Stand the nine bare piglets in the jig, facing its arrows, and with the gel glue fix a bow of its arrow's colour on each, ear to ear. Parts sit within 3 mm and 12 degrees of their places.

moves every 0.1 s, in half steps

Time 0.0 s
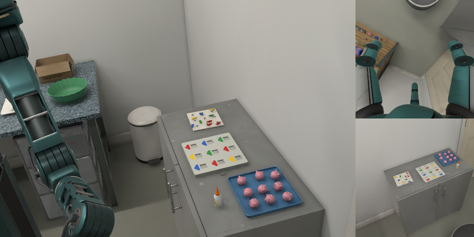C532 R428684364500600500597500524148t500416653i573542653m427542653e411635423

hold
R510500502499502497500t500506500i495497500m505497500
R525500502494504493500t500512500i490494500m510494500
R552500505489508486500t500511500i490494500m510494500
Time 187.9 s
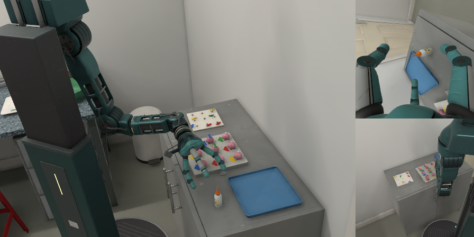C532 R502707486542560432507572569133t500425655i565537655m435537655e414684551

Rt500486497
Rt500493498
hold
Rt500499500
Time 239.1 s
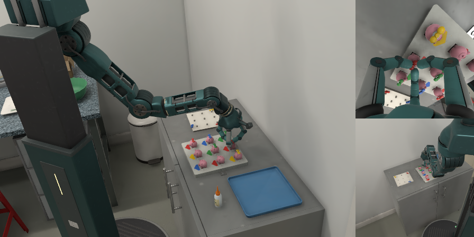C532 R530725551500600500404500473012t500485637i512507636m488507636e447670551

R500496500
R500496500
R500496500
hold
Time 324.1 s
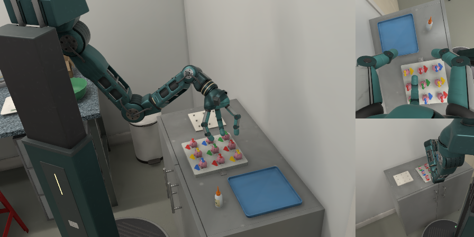C532 R520689518513587452415535539083t500450652i543525652m456525652e439675554

hold
hold
hold
hold
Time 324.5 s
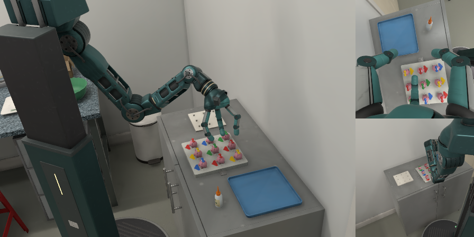C532 R520689518513587452415535539083t500450652i543525652m456525652e439675554

done
